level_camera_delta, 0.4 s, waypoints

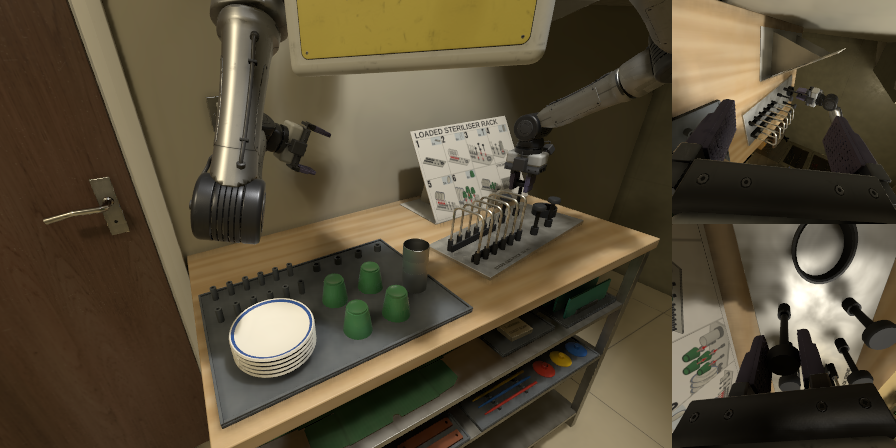R 534 364 920, 0 100 0, 63 0 -78, 30. L -64 208 850, 76 45 48, 44 -89 14, 94. Base. Camera 474, -3 45 89, 100 6 0

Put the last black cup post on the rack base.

R500511501500500500496 L500500500 B500500500
